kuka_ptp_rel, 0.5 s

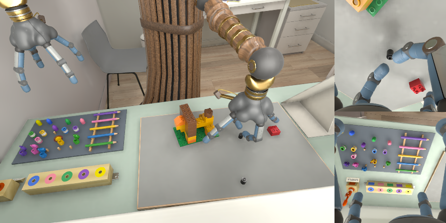R joints 35 43 -88 100 43 -98 -30, 585 -39 269, 0 0 -100, 0 100 0, 195, tips 0 -110 179, 109 0 179, 0 109 179, -109 0 179. L joints -27 -8 73 88 8 -86 4, 336 599 49, 0 0 -100, -64 -77 0, 16, tips 0 19 162, 145 0 159, 0 -17 161, -140 0 163. Torso joints 612. Base. Camera 807 642 595, -55 -45 -71, -56 82 -9

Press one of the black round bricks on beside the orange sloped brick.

L: PTP_REL {A1 -0.26, A2 0.74, A3 0.95, A4 -1.63, A5 -0.65, A6 1.28, A7 -0.84}
L: GRIP(19.8)
L: SET_ring({ring_x -0.1, ring_y 0.0, ring_z 0.0})
